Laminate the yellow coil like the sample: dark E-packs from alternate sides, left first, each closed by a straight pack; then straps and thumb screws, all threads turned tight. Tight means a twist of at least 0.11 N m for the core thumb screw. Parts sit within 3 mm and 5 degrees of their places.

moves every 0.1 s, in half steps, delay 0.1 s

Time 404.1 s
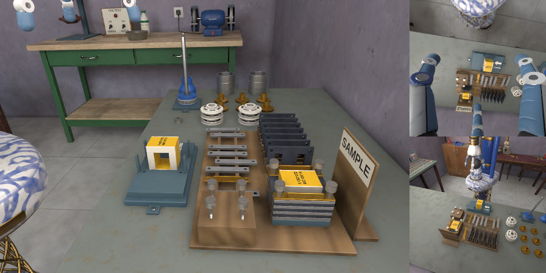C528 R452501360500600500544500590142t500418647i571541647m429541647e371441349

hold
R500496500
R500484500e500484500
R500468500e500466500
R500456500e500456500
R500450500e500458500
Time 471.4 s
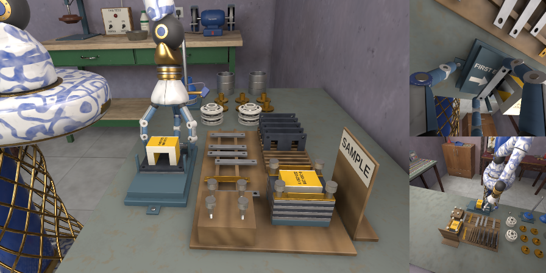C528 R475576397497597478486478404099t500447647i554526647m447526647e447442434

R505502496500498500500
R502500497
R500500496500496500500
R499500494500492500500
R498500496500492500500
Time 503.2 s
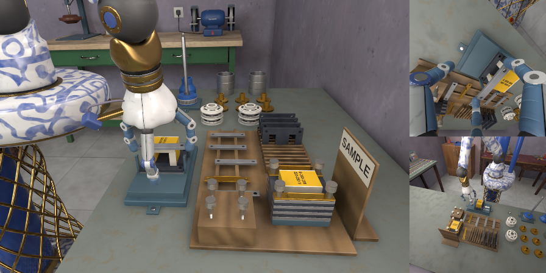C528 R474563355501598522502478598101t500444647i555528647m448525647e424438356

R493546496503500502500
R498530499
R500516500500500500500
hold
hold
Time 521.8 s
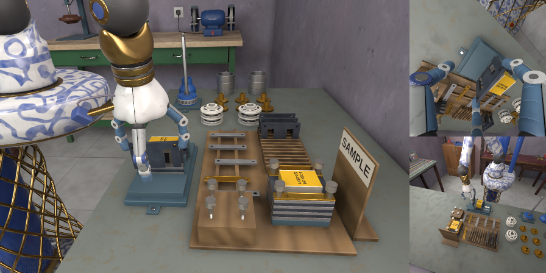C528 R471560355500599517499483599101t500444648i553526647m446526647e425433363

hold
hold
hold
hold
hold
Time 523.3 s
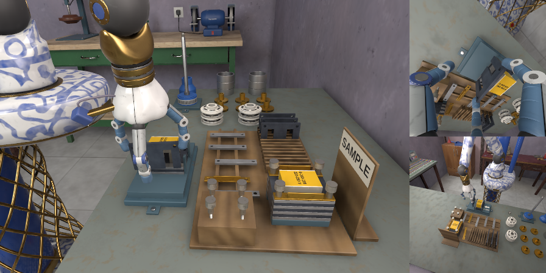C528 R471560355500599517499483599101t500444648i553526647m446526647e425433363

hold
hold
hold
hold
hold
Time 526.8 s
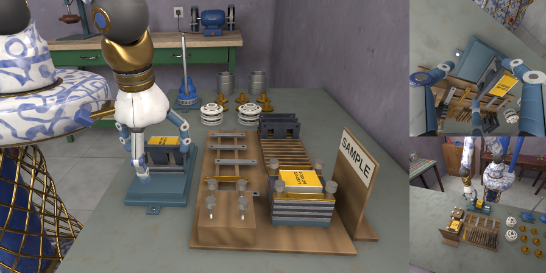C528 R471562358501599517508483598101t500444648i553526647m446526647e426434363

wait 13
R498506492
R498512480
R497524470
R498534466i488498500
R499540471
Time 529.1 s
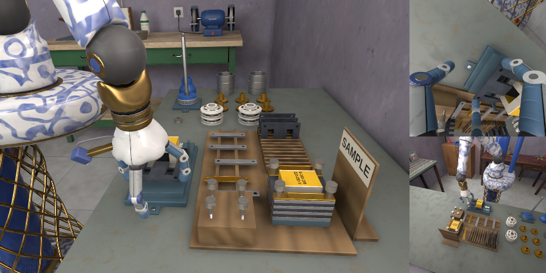C528 R471575350502598517509483598101t500444648i553526647m446526647e430443354

R500498512
R499496509500500500500
R501498506
hold
hold
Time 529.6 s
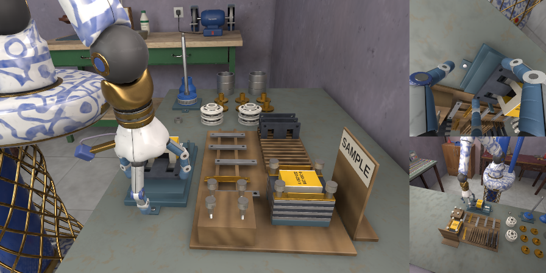C528 R471575353502599517509483598101t500444648i553525647m446526647e431443356

hold
hold
R500498504
R501498510503500499500
R501498517510500499500
R502500520515500498500
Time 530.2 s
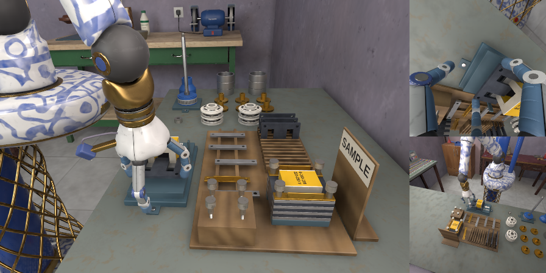C528 R471575354502598518509482598101t500444648i553525647m446526647e431442356

R501502517513500498500
R502500513
hold
hold
R500500500
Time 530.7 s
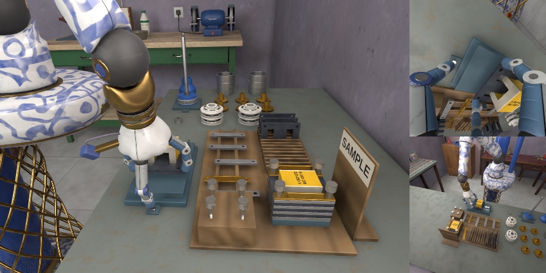C528 R471575358502597526509474596101t500444648i553525647m446526647e429444352

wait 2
Ri489497500m511497500
Rt500497500i493500501m507500501
Rt500492499i501504500m500504500
Rt500489499i506507500m495507500
Rt500491499i506508499m495507499
Ri505508499m496507499
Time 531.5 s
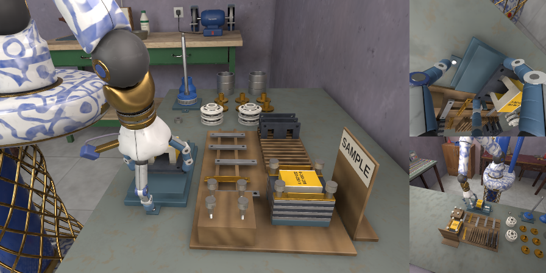C528 R471575358502597526509474596115t500434647i557531647m442532647e429444352

Ri502504499m499503499
Ri500501500m500501500
hold
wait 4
R499500497
R499500494
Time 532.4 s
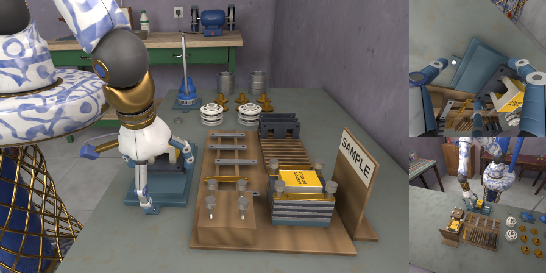C528 R471575357503597526509474596120t500432647i559534647m441534647e429444352

R500500493
R499500490
R499500483
R499500476t500503500i498499500m502498500
R500500477t500509500i493496500m507496500
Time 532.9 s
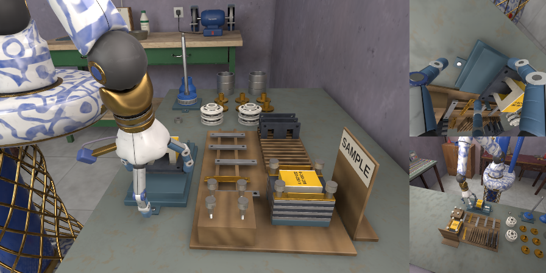C528 R471575353503597526509474596119t500433647i559534647m441534647e428445351

R500500486t500507500i498499500m502499500
R499500497t500503500i495497501m505497501
R500500504t500496500i498499500m502499500
R501500506t500499500i496498500m504498500
R501500506t500502500i497498500m503498500
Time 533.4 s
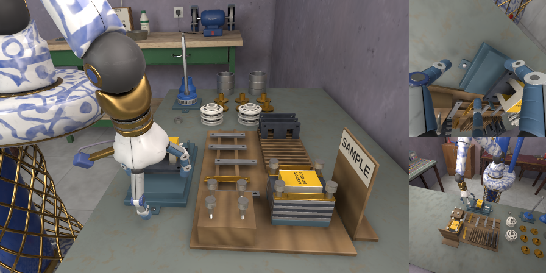C528 R471575352503597526509474596107t500437647i553530647m447530647e428446350

Rt500505500i496498500m504498500
Rt500504500
R499498502t500503500
R499498506t500503500m501499500
R500500514t500501500i496498500m504497500
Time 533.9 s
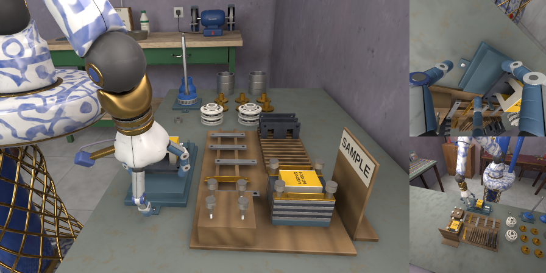C528 R471575353503597526509474596098t500442647i549529647m451529647e428446350

R502500520i499500500m501500500
R502500520t500501500i498499500m503499500
R501500517i501501500m499501500
R501500510
R501500506
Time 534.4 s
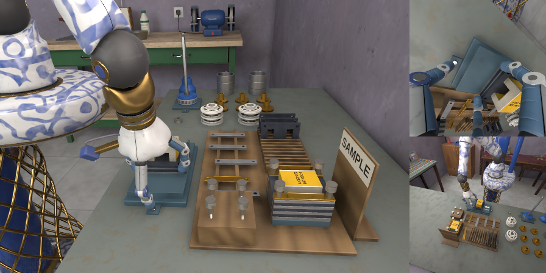C528 R471575358502597526509474596094t500444647i547527647m453527647e429445352

R500500500
R500500496
R499500490
R498500487
R499500490
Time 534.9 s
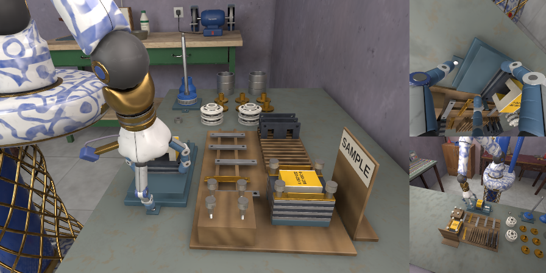C528 R471575356503597526509474596095t500444647i548528647m452528647e429445351

hold
hold
hold
R499484502500502500500t500494500i505503500m495503500
R497464501500508500500t500489500i510506500m490506500
R496442502497516501500t500488500i511506500m489506500e481454535
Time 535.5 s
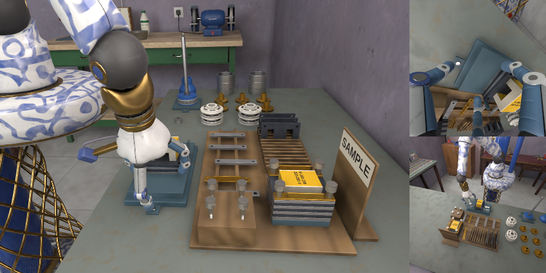C528 R471574356503597526509474596097t500443647i549528647m451528647e428444352

R500430504496528502500
R504442512493548503500
R511462521490568505500
R519478531489582510500
R524490536488590511500
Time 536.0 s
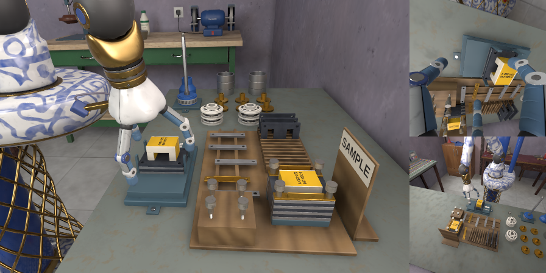C528 R472559358509598518545480587121t500431647i559534647m441534647e424431366

R530496540489596514500
R532496543490598515500
R540496546495596516500
R544496546497594517500
R549496547500596519500
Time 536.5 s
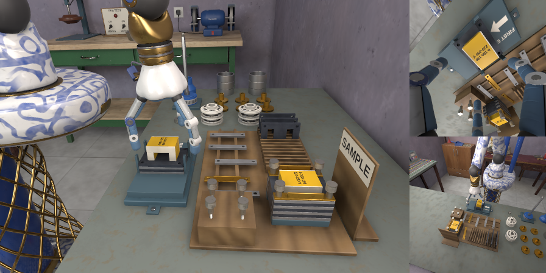C528 R481557369505600502598495519121t500431647i559534647m441534647e436428388

R554496546504596517500
R559496541507596516500
R563494539509598515500
R567496537511596512500
R567498532513596510500
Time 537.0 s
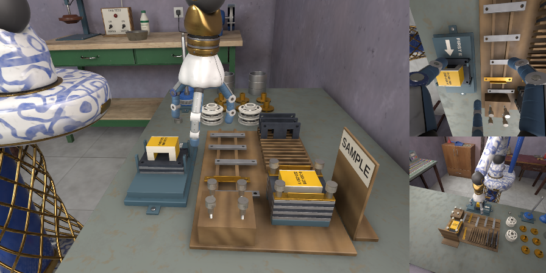C528 R496556381492599508574512433121t500431647i559534647m441534647e449437402

R565504524515592507500
R558512517514582504500
R543534510511564502500
R527554505507544500500e526536495
R513550501504526498500e519528496
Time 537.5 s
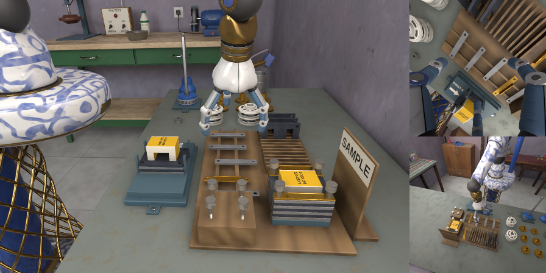C528 R513561388499597525500525403121t500431647i559534647m441534647e460449402

R503536499502510497500e510518495
R498518499e505508496
R498506499
hold
hold
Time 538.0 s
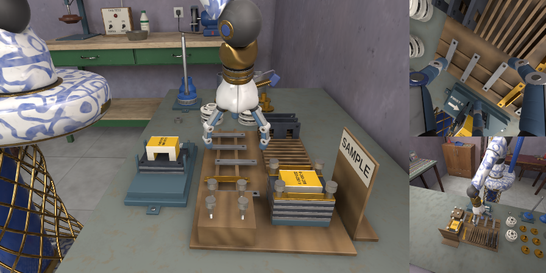C528 R514568388502596526493526404121t500431647i559534647m441534647e461451401

hold
R498512499
R498526499500502500500
R498538499
R498540499
